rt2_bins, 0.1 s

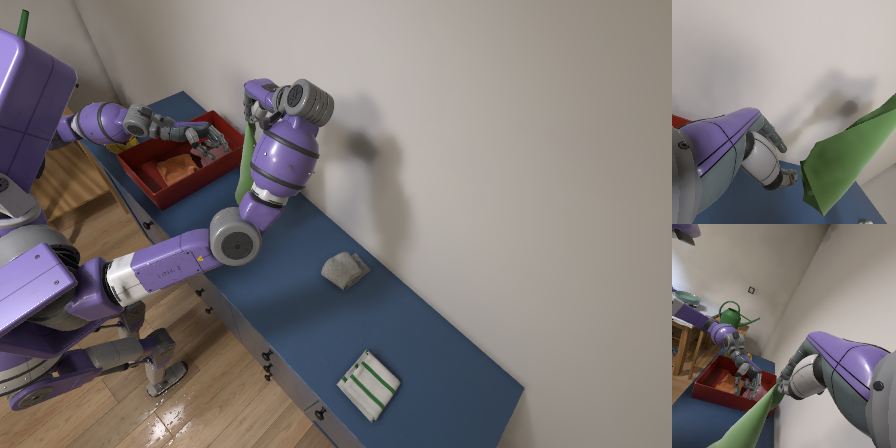R 558 -116 461, -6 36 -93, 20 92 34, 0, tips 11 44 124, 17 51 125, 7 45 63, -10 43 56. L 540 21 251, 5 -95 -31, -100 -5 0, 17, tips 15 -24 124, 15 -70 126, 6 -43 74, -10 -41 66. Base. Camera 180 -614 1000, 49 26 -83, 67 -73 16

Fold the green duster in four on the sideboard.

0 128 128 128 128 128 128 255 128 128 128 128 128 128 128 128 128 128 128 128 128 128 128 128 128 128 209 128 128 128 128 128 128 128 128 128 128 128 128 128 128 128
